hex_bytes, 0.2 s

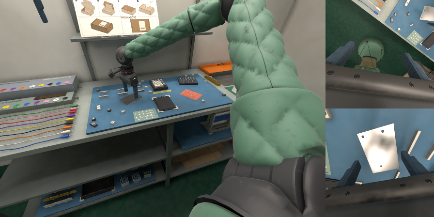R -184 406 690, 1 100 0, -70 1 71, 93. L -348 24 376, 0 100 0, 77 0 64, 110. Base. Camera 459, 0 60 80, 100 -1 0

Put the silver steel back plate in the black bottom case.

81B8308507FF8097D22797FB8057FE800800800000800800800
